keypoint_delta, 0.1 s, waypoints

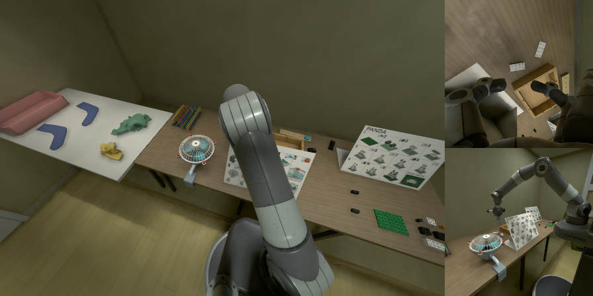R 129 666 655, 23 96 17, 70 -29 65, 45, tips 0 -35 158, 30 124 157, 0 33 160, -30 125 157. Base. Camera 850, 0 79 61, 100 0 0

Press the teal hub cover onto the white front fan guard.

R531504507496499509496502496t500500500i500500500m500500500r500500500 B500500500
